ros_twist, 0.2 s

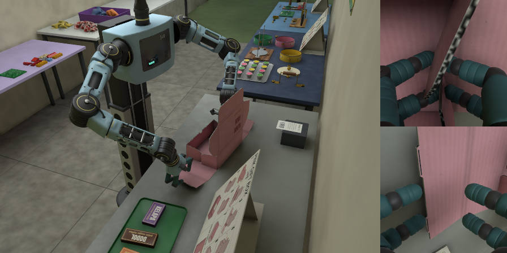R 423 -250 42, 0 42 -91, -2 91 42, 39, tips 19 -27 112, 19 27 112, -19 28 112, -19 -27 111. L 415 123 16, 0 0 -100, -1 100 0, 0, tips 19 -2 121, 19 -16 127, -19 -7 116, -19 7 117. Base. Camera 1005 -967 919, -49 66 -57, 81 58 -3

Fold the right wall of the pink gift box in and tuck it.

right_twist: {linear: {x: 0.000, y: -0.006, z: -0.060}, angular: {x: 0.02, y: 0.00, z: -0.02}}
right_gripper: {position: 0.039}
right_thumb: {thumb_x: 0.000, thumb_y: 0.000, thumb_z: 0.000}
right_index: {index_x: 0.000, index_y: 0.000, index_z: 0.000}
right_middle: {middle_x: 0.000, middle_y: 0.000, middle_z: 0.000}
right_ring: {ring_x: 0.000, ring_y: 0.000, ring_z: 0.000}
left_twist: {linear: {x: 0.000, y: 0.000, z: 0.000}, angular: {x: 0.00, y: 0.00, z: 0.00}}
left_gripper: {position: 0.000}
left_thumb: {thumb_x: 0.000, thumb_y: 0.000, thumb_z: 0.000}
left_index: {index_x: 0.000, index_y: 0.000, index_z: 0.000}
left_middle: {middle_x: 0.000, middle_y: 0.000, middle_z: 0.000}
left_ring: {ring_x: 0.000, ring_y: 0.000, ring_z: 0.000}
cmd_vel: {linear: {x: 0.000, y: 0.000}, angular: {z: 0.00}}
